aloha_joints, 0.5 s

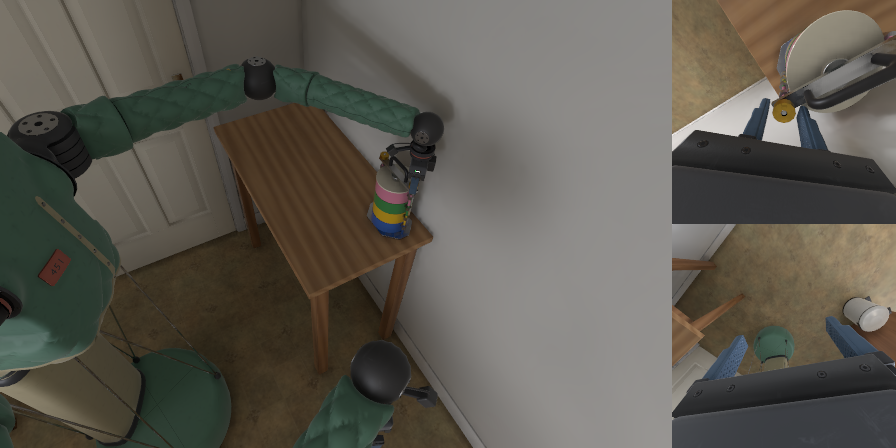R joints 81 55 -75 107 -93 98 -129, 760 -309 326, 0 0 -100, 0 -100 0, 110. L joints 87 39 -89 69 88 -87 -168, 978 339 253, 0 0 -100, 31 95 0, 39. Torso joints 823. Base. Camera 672 -508 1129, 5 63 -78, 100 -6 2
[1.517, 0.685, -1.557, 1.204, 1.535, -1.523, -2.932, 0.35, 1.414, 0.966, -1.311, 1.867, -1.626, 1.715, -2.257, 1.00, 0.823, 0.000, 0.000, 0.000]

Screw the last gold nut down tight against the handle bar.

[1.527, 0.686, -1.548, 1.208, 1.536, -1.544, -2.818, 0.34, 1.413, 0.967, -1.311, 1.867, -1.626, 1.715, -2.257, 1.00, 0.823, 0.000, 0.000, 0.000]
